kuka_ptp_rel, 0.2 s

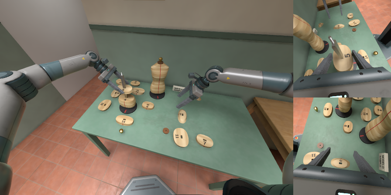R joints 93 63 -102 113 -82 55 -24, 579 -270 168, 17 42 -89, 93 -37 0, 97. L joints 88 32 -94 70 -49 72 -84, 693 96 217, -18 -65 -74, -93 36 -8, 83. Torso joints 701. Base. Camera 137 -8 668, 70 -6 -71, -9 -100 0

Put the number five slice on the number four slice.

L: PTP_REL {A1 -3.14, A2 -0.69, A3 -0.36, A4 -1.51, A5 -0.80, A6 -1.76, A7 -2.47}
L: GRIP(81.8)
